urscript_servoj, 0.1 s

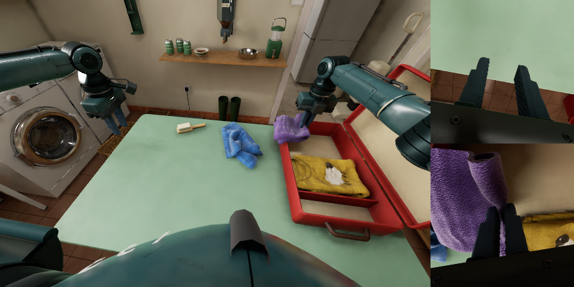R joints 83 22 -78 40 79 -91 18, 635 -252 117, 0 0 -100, 0 -100 0, 8. L joints 109 65 -111 95 98 -86 -62, 463 380 167, -1 0 -100, -100 1 1, 31. Torso joints 378. Base. Head 9 46. Camera 109 12 508, 69 10 -72, 15 -99 0
servoj([1.4518, 0.3786, -1.3608, 0.7051, 1.3725, -1.5943, 0.3161]) # right
rq_move(237) # right
servoj([1.9095, 1.1366, -1.9447, 1.6581, 1.7046, -1.5032, -1.0884]) # left
rq_move(184) # left
set_torso([0.378])
set_base([0.000, 0.000, 0.0000])
set_head([0.1493, 0.8000])

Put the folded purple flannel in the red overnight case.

servoj([1.4347, 0.3921, -1.3590, 0.7013, 1.3671, -1.5784, 0.2975]) # right
rq_move(246) # right
